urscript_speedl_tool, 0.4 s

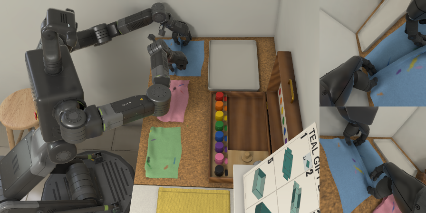R -39 1417 1409, -8 99 6, 89 5 45, 21, tips 15 30 124, 24 63 125, 6 67 125, -10 40 66, -22 39 60. L -10 1417 1586, -4 99 14, -100 -5 5, 13, tips 16 -37 122, 23 -65 125, 6 -64 124, -10 -40 63, -21 -39 57. Base. Camera 1433, -6 77 64, 100 8 0

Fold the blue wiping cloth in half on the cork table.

speedl(in_tool([-0.002, 0.001, 0.000, -0.04, 0.00, -0.01]), a=5) # right
rq_move(213) # right
set_thumb([0.000, 0.010, 0.000]) # right
set_index([0.000, -0.010, -0.003]) # right
set_middle([0.000, -0.010, -0.003]) # right
set_ring([0.000, 0.000, 0.000]) # right
set_little([0.000, 0.000, 0.000]) # right
speedl(in_tool([0.000, 0.000, -0.001, 0.04, -0.01, 0.00]), a=5) # left
rq_move(242) # left
set_thumb([-0.001, -0.005, -0.002]) # left
set_index([0.001, 0.007, 0.002]) # left
set_middle([0.000, 0.007, -0.001]) # left
set_ring([0.000, 0.000, -0.007]) # left
set_little([0.000, 0.002, -0.007]) # left
set_base([0.000, 0.000, 0.000])
